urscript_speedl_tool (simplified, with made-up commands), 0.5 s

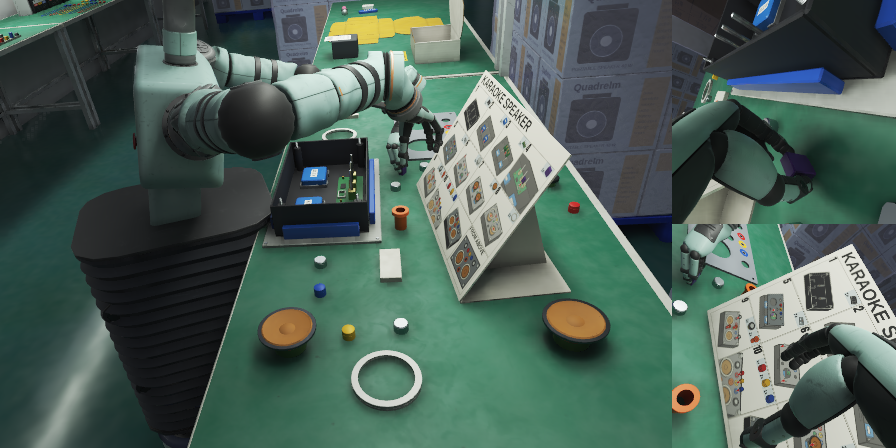R 117 430 884, 0 100 0, 74 0 68, 72, tips 12 -3 105, 17 81 105, 4 81 106. L 111 591 1151, 18 98 -10, 50 0 86, 13, tips 13 -20 105, 13 -55 106, 5 -37 63. Base. Camera 612, -5 54 84, 100 9 0

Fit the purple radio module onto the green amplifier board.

right: speedl(in_tool([0.000, 0.000, 0.000, 0.00, 0.00, 0.00]), a=5)
right: rq_move(26)
right: set_thumb([0.000, 0.000, 0.000])
right: set_index([0.000, 0.000, 0.000])
right: set_middle([0.000, 0.000, 0.000])
left: speedl(in_tool([-0.001, 0.000, 0.005, 0.00, 0.00, 0.00]), a=5)
left: rq_move(255)
left: set_thumb([0.002, -0.026, -0.007])
left: set_index([0.003, 0.028, -0.011])
left: set_middle([0.000, 0.000, -0.005])
set_base([0.000, 0.000, 0.000])
